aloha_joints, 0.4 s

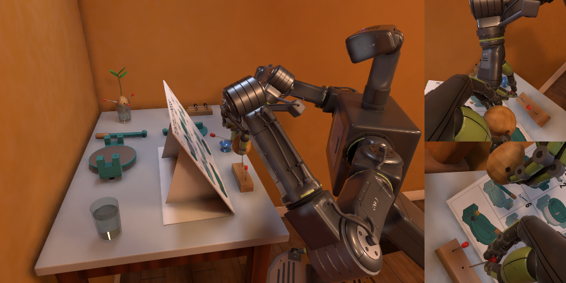R joints 103 3 -72 104 -108 90 -130, 373 131 124, 12 -11 -99, 66 75 0, 0, tips 15 38 124, 24 51 125, 7 55 125, -10 41 57, -21 40 52. L joints 95 72 -53 104 133 -87 -33, 361 251 208, 9 -22 -97, -17 96 -24, 41, tips 15 -16 124, 24 -72 125, 7 -73 125, -10 -43 56, -22 -42 51. Torso joints 266. Base. Camera 272 882 547, 22 -85 -47, -97 -26 0
[1.651, 1.255, -0.920, 1.819, 2.327, -1.514, -0.568, 0.43, 0.015, -0.016, 0.124, 0.024, -0.072, 0.125, 0.007, -0.073, 0.125, -0.010, -0.043, 0.056, -0.022, -0.042, 0.051, 1.791, 0.045, -1.250, 1.818, -1.887, 1.562, -2.272, 0.00, 0.015, 0.038, 0.124, 0.024, 0.051, 0.125, 0.007, 0.055, 0.125, -0.010, 0.041, 0.057, -0.021, 0.040, 0.052, 0.266, 0.000, 0.000, 0.000]

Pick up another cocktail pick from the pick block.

[1.653, 1.253, -0.921, 1.816, 2.327, -1.515, -0.555, 0.27, 0.016, -0.030, 0.122, 0.023, -0.066, 0.124, 0.007, -0.066, 0.123, -0.010, -0.043, 0.056, -0.022, -0.042, 0.051, 1.795, 0.055, -1.232, 1.823, -1.879, 1.558, -2.269, 0.00, 0.016, 0.045, 0.122, 0.023, 0.048, 0.124, 0.006, 0.050, 0.123, -0.010, 0.042, 0.056, -0.021, 0.041, 0.051, 0.266, 0.000, 0.000, 0.000]
